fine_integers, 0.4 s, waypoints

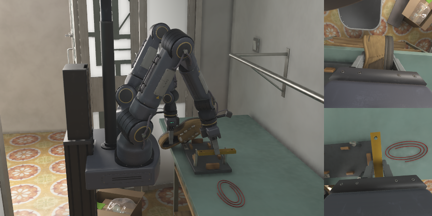R 411 -110 909, 26 0 -97, 0 -100 0, 26. L 270 221 835, -1 -2 -100, 3 100 -2, 69. Base. Camera -24 -1472 1535, 14 94 -30, 99 -15 0
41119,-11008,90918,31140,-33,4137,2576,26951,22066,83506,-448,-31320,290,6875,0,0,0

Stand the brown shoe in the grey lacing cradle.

41073,-10973,91081,31125,-34,4162,1680,28083,23201,88212,-1364,-30617,2263,6000,-5,4,0
